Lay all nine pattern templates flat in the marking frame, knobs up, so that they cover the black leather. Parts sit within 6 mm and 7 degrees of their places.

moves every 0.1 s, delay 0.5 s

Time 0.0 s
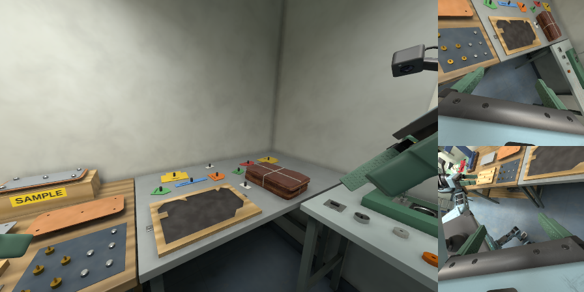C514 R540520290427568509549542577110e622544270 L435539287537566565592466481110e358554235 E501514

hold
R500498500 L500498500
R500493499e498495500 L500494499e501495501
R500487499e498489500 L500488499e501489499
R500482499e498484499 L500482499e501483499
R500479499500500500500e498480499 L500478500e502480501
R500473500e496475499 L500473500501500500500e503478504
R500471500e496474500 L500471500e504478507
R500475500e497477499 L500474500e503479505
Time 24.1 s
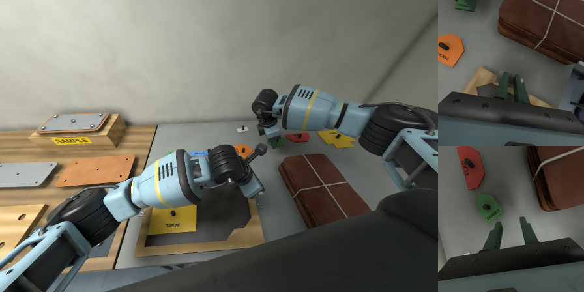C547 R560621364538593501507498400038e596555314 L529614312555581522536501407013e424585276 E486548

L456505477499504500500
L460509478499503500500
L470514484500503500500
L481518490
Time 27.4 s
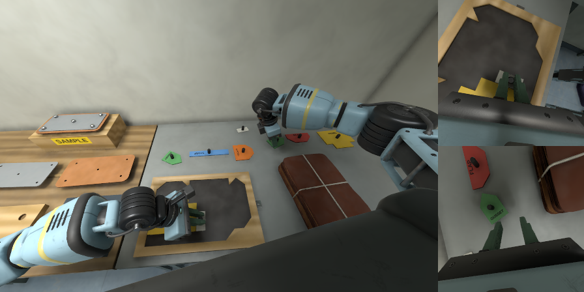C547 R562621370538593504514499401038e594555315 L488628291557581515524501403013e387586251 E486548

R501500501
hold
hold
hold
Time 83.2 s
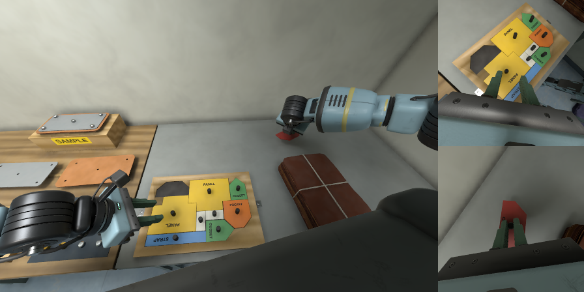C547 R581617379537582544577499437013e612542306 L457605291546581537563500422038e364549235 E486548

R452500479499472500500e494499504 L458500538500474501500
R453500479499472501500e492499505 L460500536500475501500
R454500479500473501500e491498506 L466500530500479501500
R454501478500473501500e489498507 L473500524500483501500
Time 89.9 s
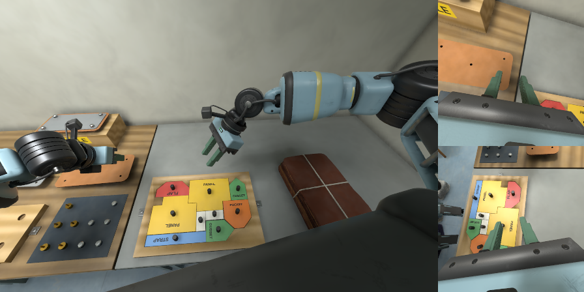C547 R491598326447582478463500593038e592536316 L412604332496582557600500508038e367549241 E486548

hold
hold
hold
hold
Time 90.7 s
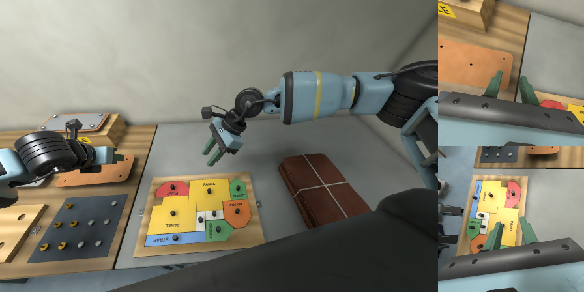C547 R491598326447582478463500593038e592536316 L412604332496582557600500507038e367549241 E486548

done
